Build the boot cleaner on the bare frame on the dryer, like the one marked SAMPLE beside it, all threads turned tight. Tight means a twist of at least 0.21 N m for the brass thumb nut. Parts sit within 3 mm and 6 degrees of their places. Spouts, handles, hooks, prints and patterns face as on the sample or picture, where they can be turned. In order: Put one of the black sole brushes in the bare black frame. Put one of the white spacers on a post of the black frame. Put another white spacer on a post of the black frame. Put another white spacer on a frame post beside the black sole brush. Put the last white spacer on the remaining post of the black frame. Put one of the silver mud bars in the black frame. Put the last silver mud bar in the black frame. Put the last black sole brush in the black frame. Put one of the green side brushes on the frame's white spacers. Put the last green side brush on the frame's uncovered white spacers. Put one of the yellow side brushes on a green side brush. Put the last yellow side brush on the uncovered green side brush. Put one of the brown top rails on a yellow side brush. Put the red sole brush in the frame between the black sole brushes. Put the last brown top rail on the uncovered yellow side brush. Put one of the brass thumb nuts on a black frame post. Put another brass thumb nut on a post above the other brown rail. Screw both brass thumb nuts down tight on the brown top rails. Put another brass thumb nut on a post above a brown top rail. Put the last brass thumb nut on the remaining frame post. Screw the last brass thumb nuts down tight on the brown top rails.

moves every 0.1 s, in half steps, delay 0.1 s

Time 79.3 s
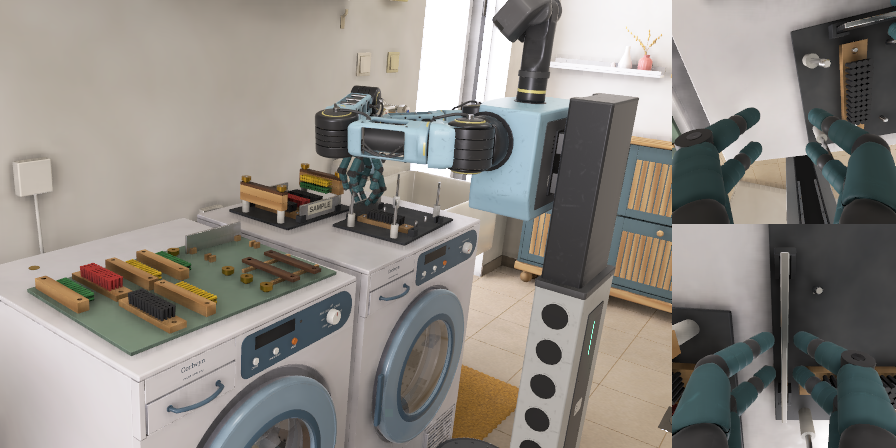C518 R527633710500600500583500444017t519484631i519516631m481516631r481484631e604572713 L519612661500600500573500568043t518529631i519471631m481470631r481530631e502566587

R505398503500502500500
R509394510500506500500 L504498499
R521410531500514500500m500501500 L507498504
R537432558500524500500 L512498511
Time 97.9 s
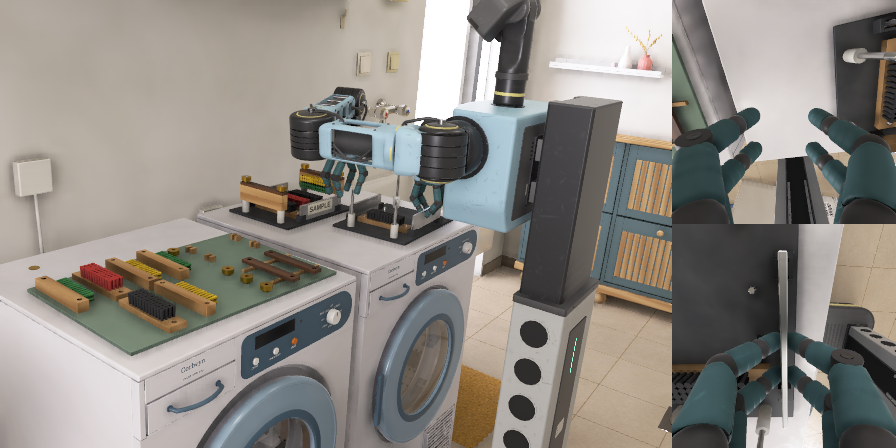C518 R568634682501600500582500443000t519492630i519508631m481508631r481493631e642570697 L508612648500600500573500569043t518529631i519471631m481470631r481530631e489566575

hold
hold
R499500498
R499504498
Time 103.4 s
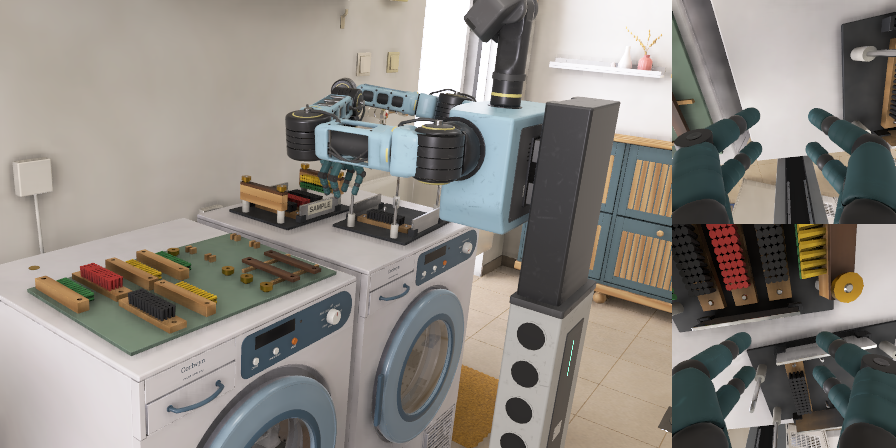C518 R502612703500600500573500569058t519463631i519537631m481537631r481463631e577564685 L503612642500600499572500569043t518529631i519471631m481470631r481530631e485566569

B501541505
B502548505
B502554506
B502559506
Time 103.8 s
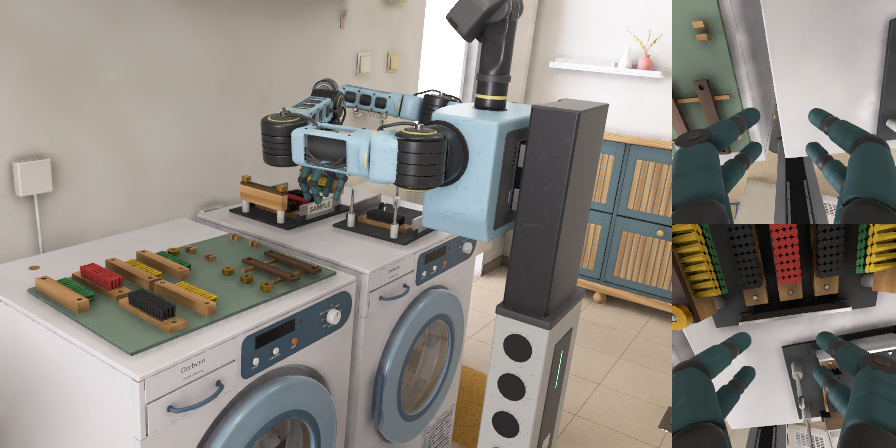C518 R490612689500600500572500570058t519463631i519537631m481537631r481463631e564564670 L491612627500600499571500570043t518529631i519471631m481470631r481530631e473566553

B502564507
B502568507
B502571508
B502573508
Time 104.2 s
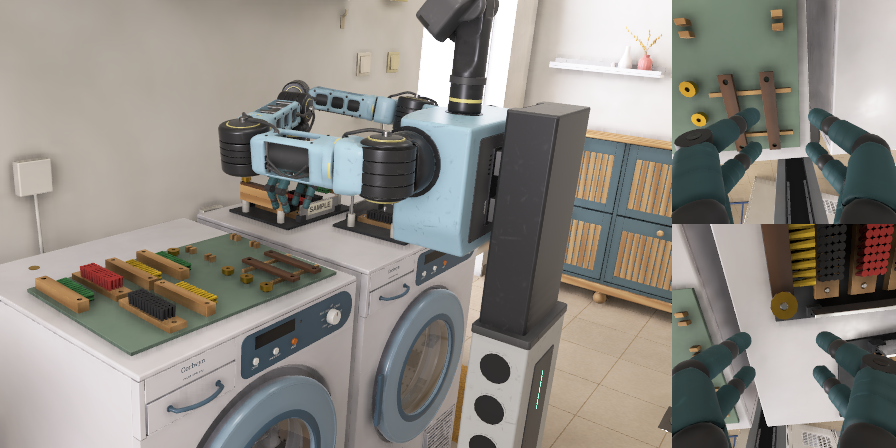C518 R467612661500600500570500572058t519463631i519537631m481537631r481463631e544564648 L470612600500600500570500572043t518529631i519471631m481470631r481530631e456566529

B502574508
B502575508
B502575508
B502573508
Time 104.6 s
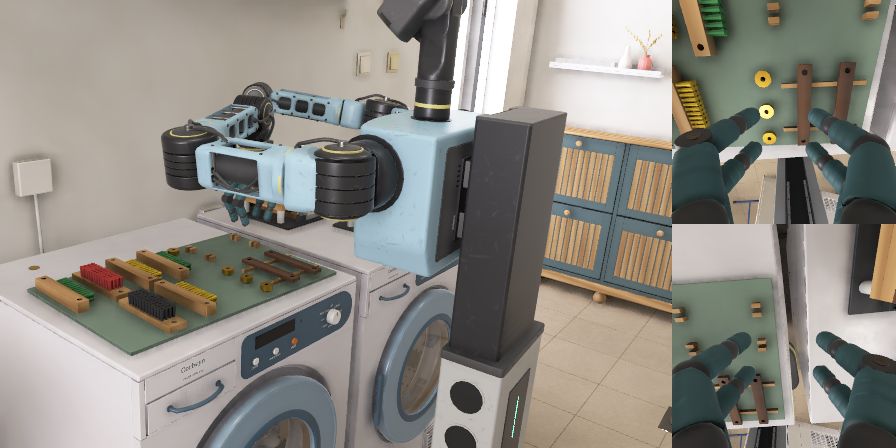C518 R445612634500600500568500573058t519463631i519537631m481537631r481463631e523564622 L450612573500600500568500573043t518529631i519471631m481470631r481530631e438566502

B502571508
B502568508
B502564507
B502560506
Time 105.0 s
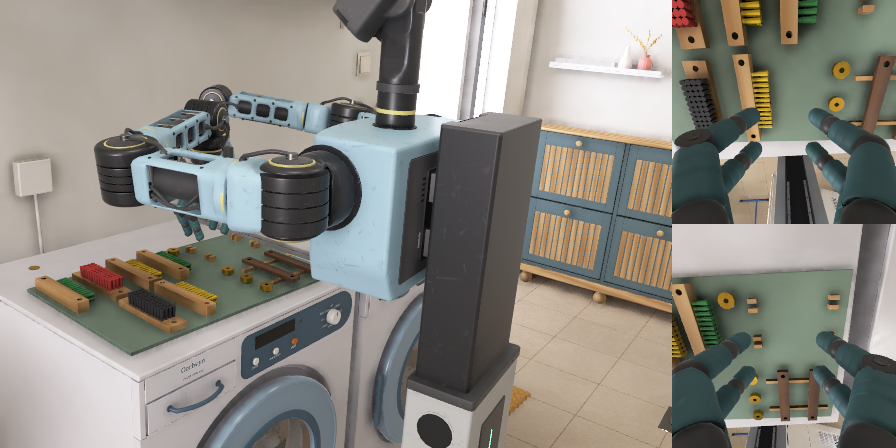C518 R429612612500600500567500574058t519463631i519537631m481537631r481463631e504564599 L434612551500600500567500575043t518529631i519471631m481470631r481530631e421566476

B501555506
B501549505
B501542505
B501535504
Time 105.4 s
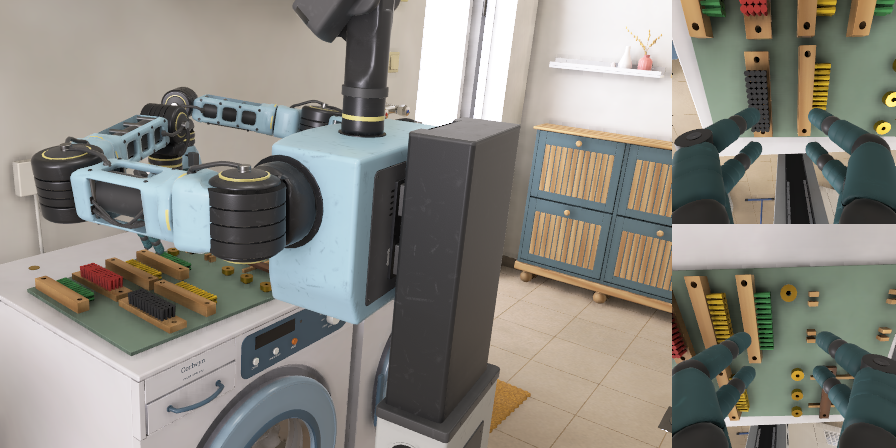C518 R414612591500600500566500576058t519463631i519537631m481537631r481463631e491564581 L421612530500600500565500576043t518529631i519471631m481470631r481530631e410566457

B501527503
B501519502
B501512501
hold
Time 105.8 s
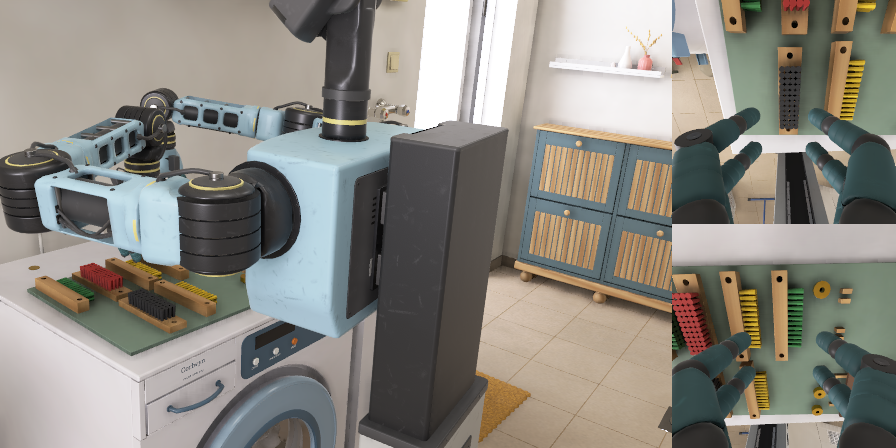C518 R409612585500600500565500576058t519463631i519537631m481537631r481463631e485564574 L416612524501600500565500576043t518529631i519471631m481470631r481530631e405566449

hold
hold
hold
hold
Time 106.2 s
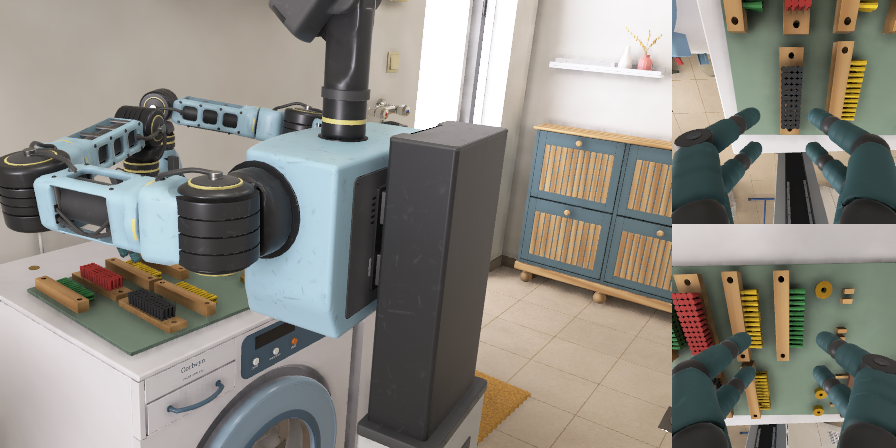C518 R410612586500600500565500576058t519463631i519537631m481537631r481463631e485564574 L417612524500600500565500576043t518529631i519471631m481470631r481530631e405566449

hold
R507512502 L507514502
R510532507500498500500 L511532509
R512562511 L513562511
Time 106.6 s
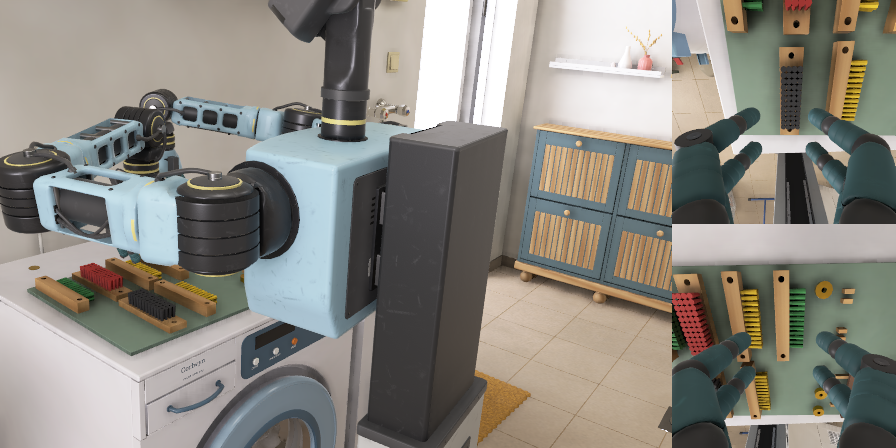C518 R410614586500600500565500576058t519463631i519537631m481537631r481463631e486565574 L417614525500600500565500576043t518529631i519471631m481470631r481530631e405566450

R509584508 L511582509
R505582503 L507582502
R504566499 L502568499
R503538497 L501540498
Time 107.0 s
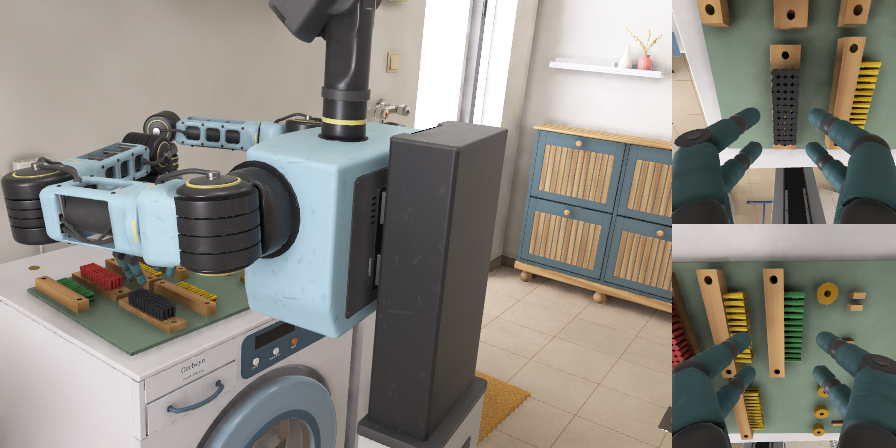C518 R411627587500600500565500576058t519463631i519537631m481537631r481463631e486570574 L418627526500600499565500576043t518529631i519471631m481470631r481530631e406572451

R503518497
hold
L501500498
hold
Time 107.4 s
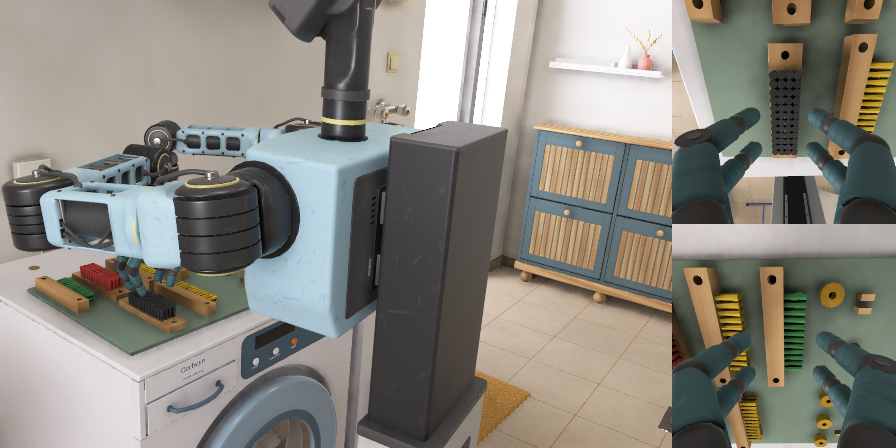C518 R411629587500600500565500576058t519463631i519537631m481537631r481463631e487572574 L418629526500600500565500576043t518529631i519471631m481470631r481530631e406573451

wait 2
R501504496 L501506498
R501514498 L504514499
R501530498 L502530499
R501546498 L501540498
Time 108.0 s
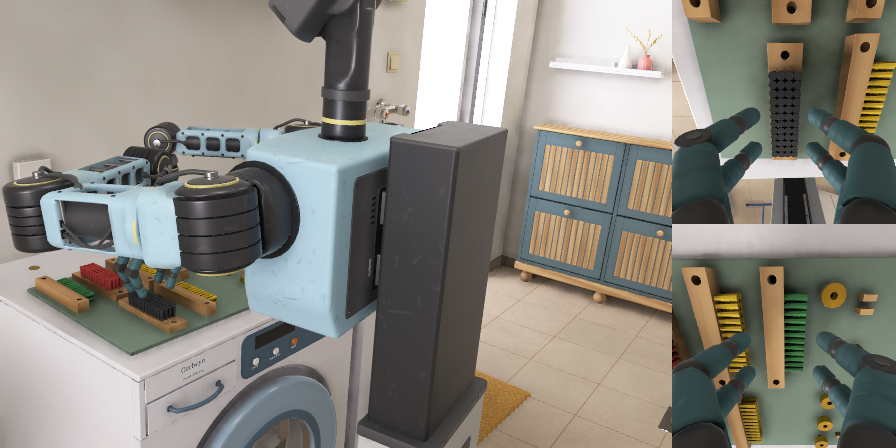C518 R411632587500600500564500576058t519463631i519537631m481537631r481463631e486572574 L418632526500600500565500576043t518529631i519471631m481470631r481530631e406574451

R501556498 L501542498
R503558497 L501536498
R503548497 L501522498
R503534497
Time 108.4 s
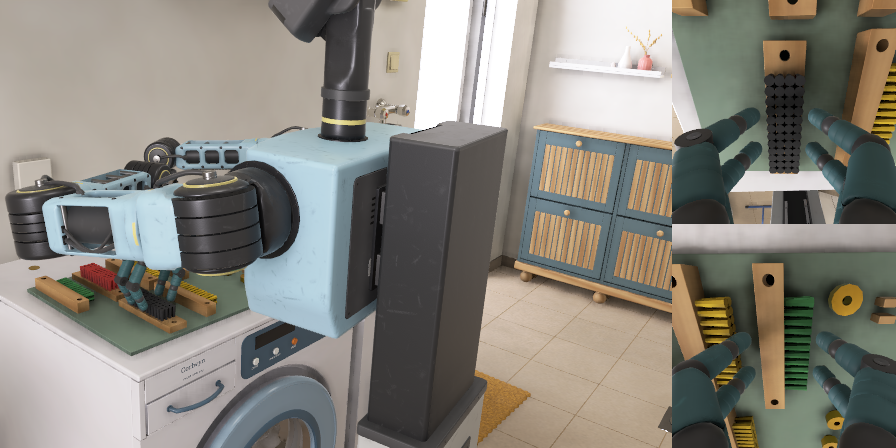C518 R411640587500600500565500576058t519463631i519537631m481537631r481463631e486576573 L418637526500600499565500576043t518529631i519471631m481470631r481530631e407577451

hold
R501506498
hold
Rt500505500i500495500m500495500r500505500 Lt500494500i500505500m500505500r500495500
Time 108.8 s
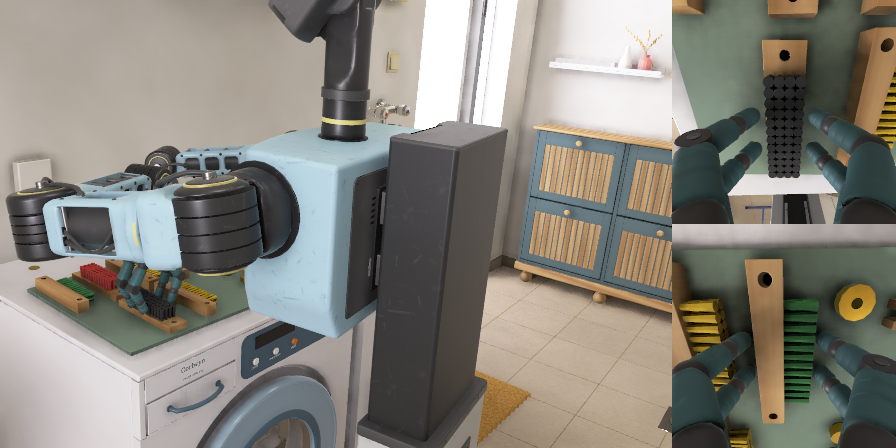C518 R411643587500600500565500576058t519463631i519537631m481537631r481463631e486577572 L418638526500600500565500576042t518529631i519471631m481471631r481530631e407577451

hold
Rt500505500i500495500m500495500r500505500 Lt500494500i500505500r500495500
Rt500505500i500495500m500495500r500505500 Lt500494500i500505500m500505500r500495500
Rt500505500i500495500m500495500r500505500 Lt500497500i500505500m500505500r500495500
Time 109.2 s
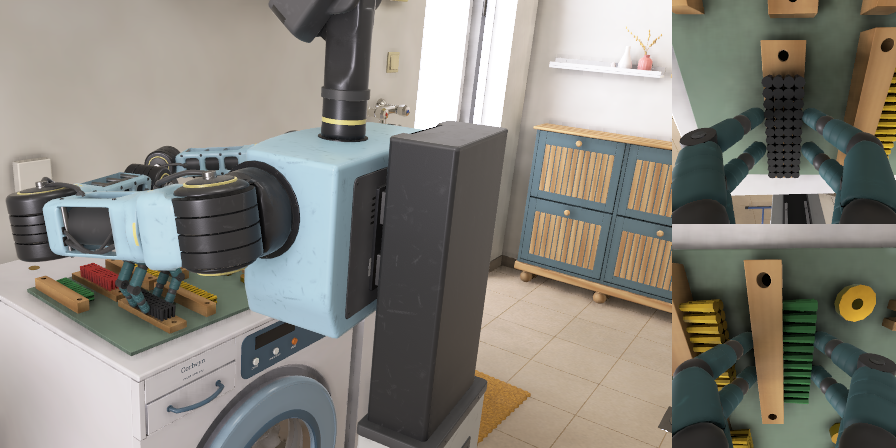C518 R411643587500600500565500576048t519468631i519532631m481532631r481468631e486577572 L418638526500600500565500576032t518523632i519475631m481475631r481525631e407577451

Rt500504499i500494499m500494499r500505499 Lt500500499i500501500m500501500r500495500
Rt500511497i500481495m500482495r500518495 Lt500494498i500508498m500506498r500493498
Rt500519494i500469490m500470490r500530490 Lt500485495i500520493m500519494r500481493
Rt500522493i500466487m500466488r500533488 Lt500478491i500531486m500530487r500471486
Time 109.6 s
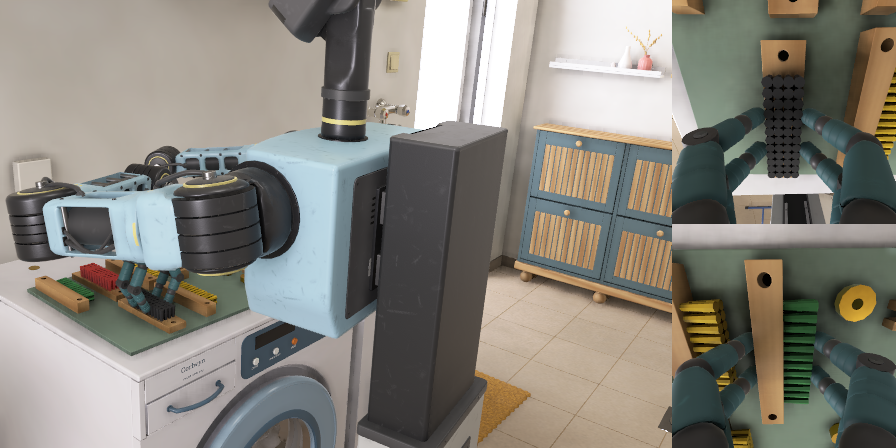C518 R411643587500600500565500576044t519471630i519531631m481531631r481470631e486577572 L418638526500600500565500576029t518521631i519476631m481477631r481522631e407577451

Lt500478491i500533484m500532485r500469485
Rm500467488 Lr500470486
Li500533484m500532485
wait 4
R504498499
hold
hold
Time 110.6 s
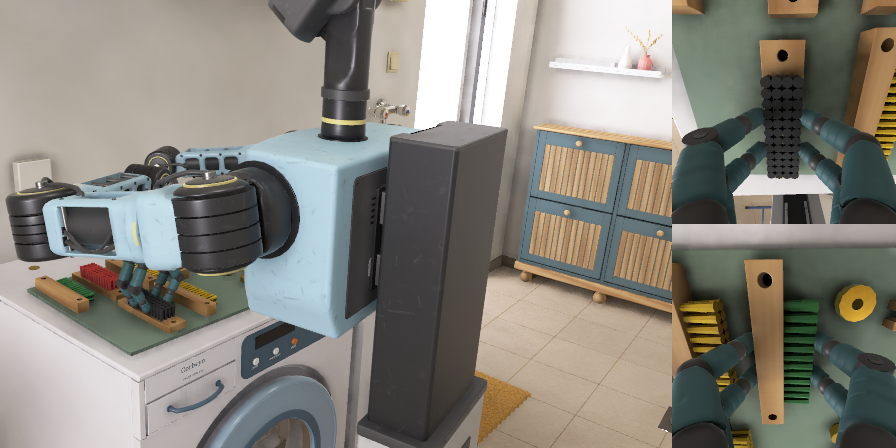C518 R411643587500600500565500576044t519471630i519531631m481530631r481471631e486577572 L418638526500600500565500576028t518520630i519477631m481477631r481521630e407577451

hold
hold
R501482498 L501484498
R501464498 L501466498
R501434498 L501436498
